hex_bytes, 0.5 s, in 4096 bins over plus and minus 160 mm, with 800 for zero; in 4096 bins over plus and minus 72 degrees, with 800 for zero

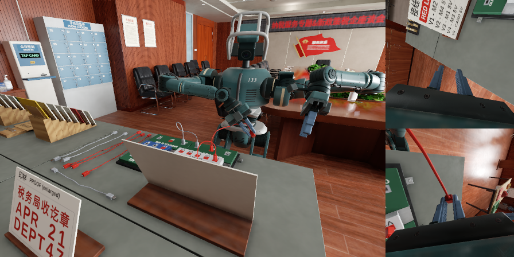R 258 333 753, 58 75 -31, 75 -64 -14, 15. L 366 244 549, -39 77 -51, 27 62 74, 30. Base. Camera 512, 0 38 92, 100 1 0

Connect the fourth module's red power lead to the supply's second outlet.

5EE68C348834907BE3FFF800800800800800800BAA800800800
